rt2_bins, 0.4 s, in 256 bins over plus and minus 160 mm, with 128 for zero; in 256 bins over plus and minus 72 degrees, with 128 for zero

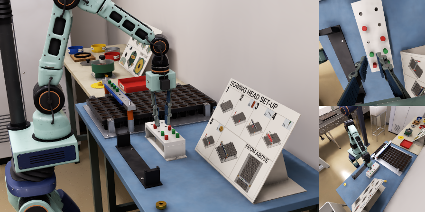R 415 -109 1010, 0 0 -100, 100 1 0, 27. Base. Camera -147 -1669 1656, 31 89 -34, 94 -35 -4

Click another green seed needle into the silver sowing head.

0 128 127 125 128 128 128 205 128 128 128
